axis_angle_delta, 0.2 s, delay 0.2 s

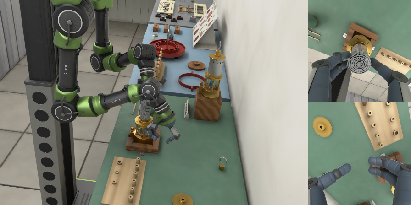R 422 -236 1021, 0 0 -100, -93 37 0, 34, tips 0 -26 130, 12 25 130, -12 25 131. L 334 -50 1064, 1 0 -100, 32 -95 0, 39, tips 0 29 145, 12 -28 147, -12 -28 146. Base. Camera 421 -1333 1901, -3 84 -54, 99 9 8

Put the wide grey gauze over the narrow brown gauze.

right position: 0.0 0.0 0.0; gripper: 3.3; thumb: 0.0 0.0 0.0; index: 0.0 -0.1 -0.1; middle: 0.0 0.0 0.0
left position: 0.1 0.0 -0.4; rotation: -0.98 0.17 0.07 0.6; gripper: 2.5; thumb: 0.0 -0.7 -0.2; index: 0.0 0.8 -0.2; middle: 0.0 0.5 -0.1
base: 0.0 0.0 0.0
